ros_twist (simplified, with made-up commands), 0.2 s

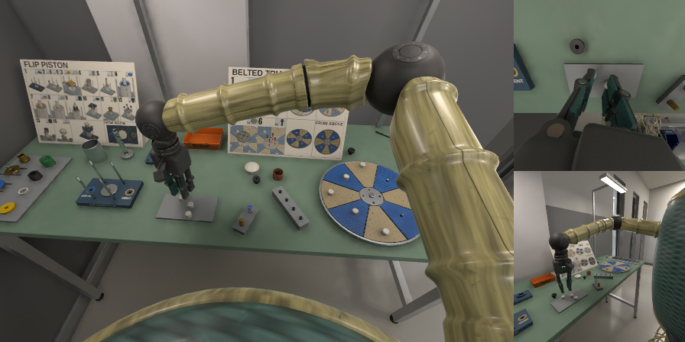R 482 356 72, -1 -1 -100, -8 -100 1, 24. Base. Head 17 47. Camera 127 24 604, 66 20 -73, 29 -96 0

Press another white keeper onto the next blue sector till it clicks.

twist: {linear: {x: -0.007, y: 0.064, z: -0.050}, angular: {x: 0.00, y: 0.00, z: -0.02}}
gripper: {position: 0.024}
cmd_vel: {linear: {x: 0.000, y: 0.000}, angular: {z: 0.00}}
head: {pan: 0.00, tilt: 0.00}
